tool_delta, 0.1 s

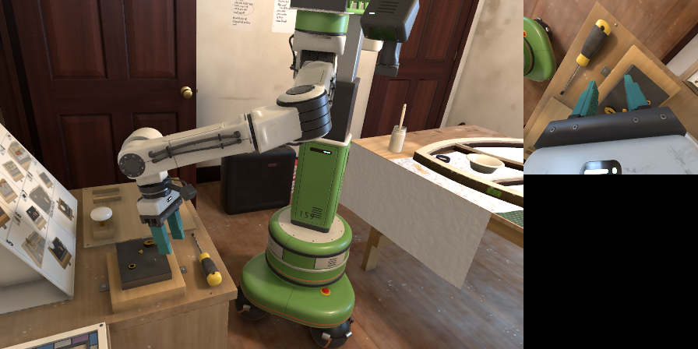R -165 505 668, 23 97 -6, -29 1 -96, 48. Base. Camera 592, 4 43 90, 100 -8 0

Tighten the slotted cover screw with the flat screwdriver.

R514498505514513453500
